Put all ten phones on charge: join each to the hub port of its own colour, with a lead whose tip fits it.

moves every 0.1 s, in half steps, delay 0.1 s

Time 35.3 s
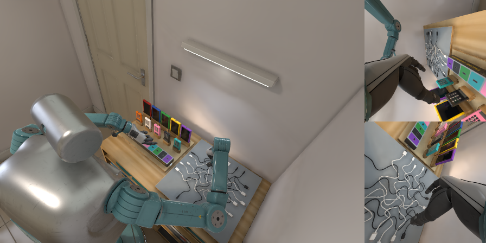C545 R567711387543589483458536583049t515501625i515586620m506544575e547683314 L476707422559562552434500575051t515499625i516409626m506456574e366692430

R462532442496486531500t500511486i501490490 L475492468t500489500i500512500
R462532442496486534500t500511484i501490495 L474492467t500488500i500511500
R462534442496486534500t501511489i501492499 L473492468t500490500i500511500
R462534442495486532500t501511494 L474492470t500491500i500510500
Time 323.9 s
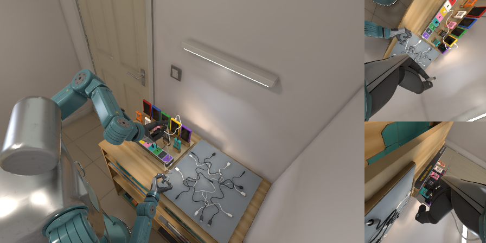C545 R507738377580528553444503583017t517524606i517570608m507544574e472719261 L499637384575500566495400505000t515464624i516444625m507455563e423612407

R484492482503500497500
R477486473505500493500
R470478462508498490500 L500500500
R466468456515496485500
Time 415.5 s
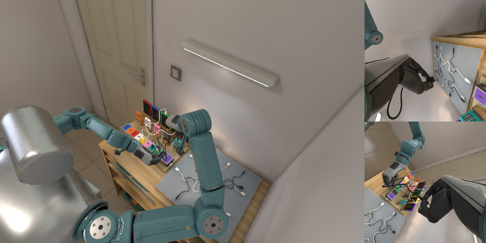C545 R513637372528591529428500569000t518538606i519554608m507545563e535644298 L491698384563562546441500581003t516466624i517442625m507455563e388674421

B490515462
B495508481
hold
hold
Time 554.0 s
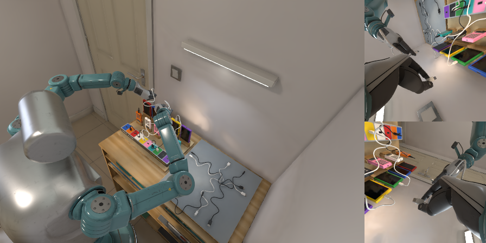C545 R500674452555547569422500563003t514534624i516559625m506545563e516674342 L475674481555549567427490567000t516465624i517444625m506455563e363654453

R492514533506500494500 L498554557481482485500
R494538523509498494500 L506570545488482485500t502475490
R497556512513498492500 L513580535493484486500e512540496
R498570503514500490500 L514584522496486488500
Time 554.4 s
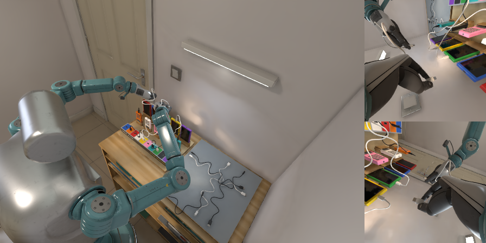C545 R499679457557541571422500562003t515534624i516559625m506545563e513677345 L475686491552551568419504559000t515465624i517444625m506455563e363660453

R498574499512500489500 L513578513501490491500
R498568499511500491500 L507566507501494496500
R500556500510500492500 L504548505
R500540500508500496500 L502530501
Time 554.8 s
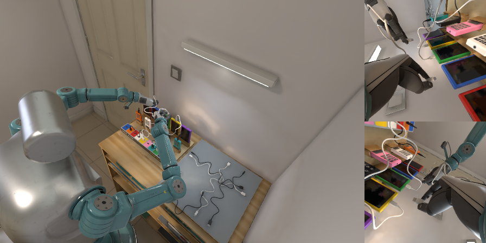C545 R499693458559531574422500562003t515534624i516559625m506545563e510689341 L478702494550549571416509553000t515465624i517444625m506455563e366669452

R501524498505500496500 L500518500
R498510499 L500508500
R498504499 L500504500
hold
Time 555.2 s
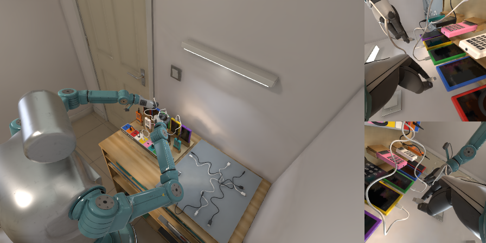C545 R498698457560527575422500562003t515534624i516559625m506545563e507694339 L478705493551549571416509553000t515465624i517444625m506455563e367671451

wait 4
L499502502
L499506502
L499510504500498500500
L501510503
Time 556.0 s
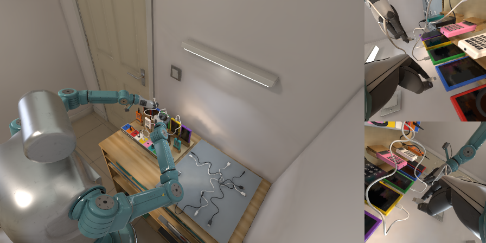C545 R499698457560527575422500562003t515534624i516559625m506545563e508694339 L478706494550549571416509553000t515465624i517444625m506455563e367672451

L499506502
hold
hold
hold
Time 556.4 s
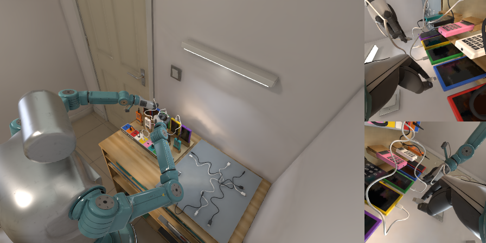C545 R499698457560527575422500562003t515534624i516559625m506545563e508694339 L477707494550549572415509553000t515465624i517444625m506455563e367672451

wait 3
L502502501502500501500
hold
L500506500500500500500
L500508500498500496500
L500508500497500493500
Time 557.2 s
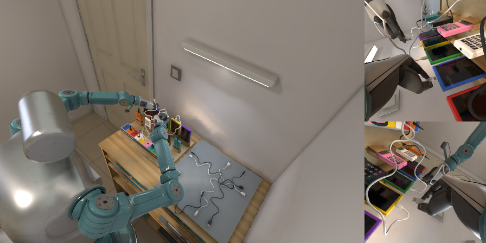C545 R499698457560527575422500562003t515534624i516559625m506545563e508694339 L478708494550548572415509553000t515465624i517444625m506455563e367672451

L497506501496500492500
L496504502
Rt505524490
hold
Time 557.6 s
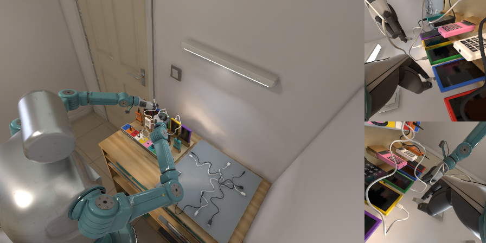C545 R499698457560527575422500562003t515534624i516559625m506545563e508694339 L477708494552548571416514552000t514465624i517444625m506455563e367672451

hold
hold
hold
hold
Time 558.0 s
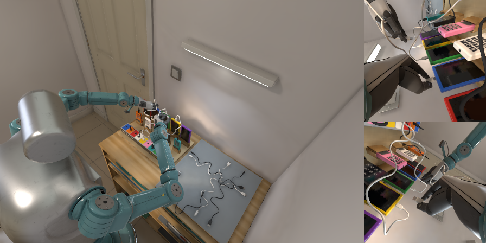C545 R499698457560527575422500562003t518534624i516559625m506545563e508694339 L477708494552548571416514552000t514465624i517444625m506455563e367672451

L500502500498500499500
L500504500498502496500
L500504500496502492500
Rt501524490 L500506500496500492500e498520496
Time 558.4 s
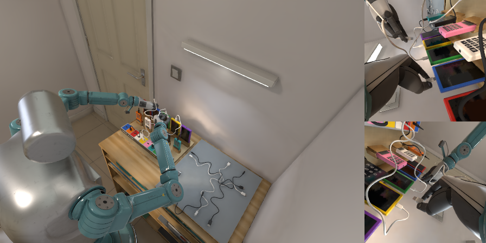C545 R499698457560527575422500562003t518534624i516559625m506545563e507694339 L477709494553547570416516553000t513465624i517444625m506455563e367671451

L499506502
L499506502498500499500
hold
L500506500
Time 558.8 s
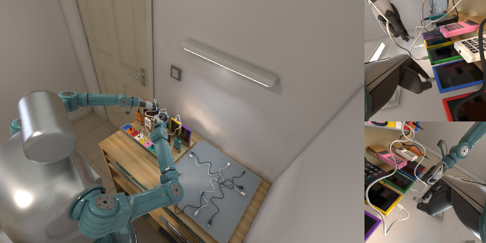C545 R499698457560527575422500562003t517534624i516559625m506545563e508694339 L477709495555547569417520552000t513464624i517444625m506455563e366674451

hold
L500506500498500499500
L498506499494500494500
L498508499491500489500
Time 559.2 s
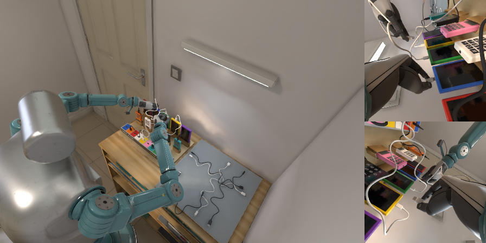C545 R499698457560527575422500562003t517534624i516559625m506545563e508694339 L478709495555547569417521552000t512464624i517444625m506455563e366675450

L498510499492500490500
L498512499494500491500
Rt500524490
hold
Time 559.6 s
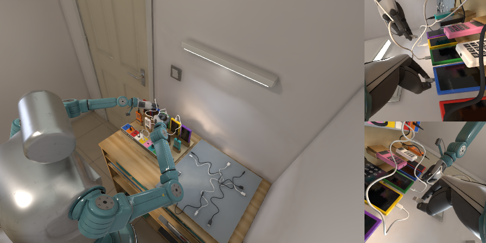C545 R499698457560527575422500562003t517534624i516559625m506545563e508694339 L477709494559546567419530550000t510464623i517444625m506455563e365684447

hold
hold
hold
L498510499498502499500
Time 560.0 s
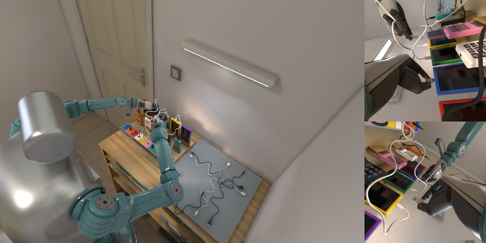C545 R499698457560527575422500562003t516534624i516559625m506545563e508694339 L477709494559546567419530550000t510464623i517444625m506455563e365685447

L498512499497502498500t509476490
L497512498497500498500
L496512495497500498500
L497512498
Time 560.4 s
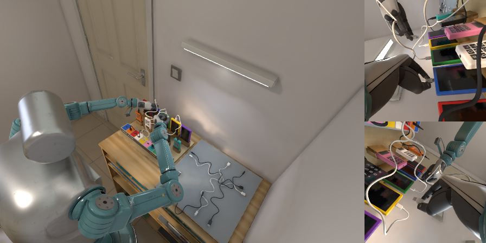C545 R499698457560527575422500562003t516534624i516559625m506545563e508694339 L477710494560545566420533550000t510463623i517444626m506455563e365688445

L500514500
hold
hold
L498512499
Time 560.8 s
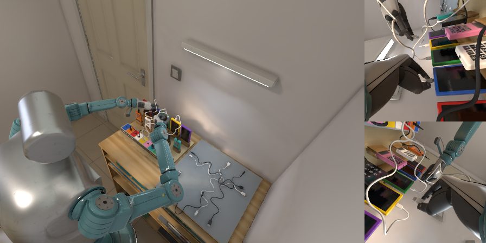C545 R499698457560527575422500562003t516534624i516559625m506545563e508694339 L477710494560545565420534550000t510463623i517444626m506455563e365689445

Lt511476491i505526488
hold
hold
L499512502t512473488i506530484
